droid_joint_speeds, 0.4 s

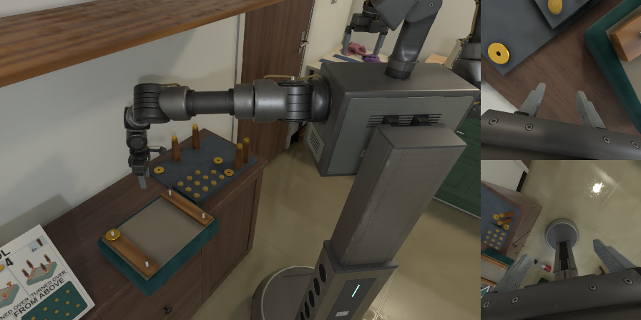R joints 160 8 -123 113 -40 55 -160, 381 -69 581, 0 0 -100, 0 -100 0, 110. L joints 66 83 -109 72 -48 10 -12, 294 723 90, 0 -1 -100, -100 8 0, 55. Torso joints 876. Base. Camera -652 525 970, 76 -14 -64, -14 -99 6

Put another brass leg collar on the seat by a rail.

[0.00, 0.00, 0.00, 0.00, 0.00, 0.00, 0.00, 0.00, 0.15, -0.58, -0.23, -0.51, 0.01, 0.17, 0.24, 0.50, 0.000, 0.000, 0.000, 0.000]
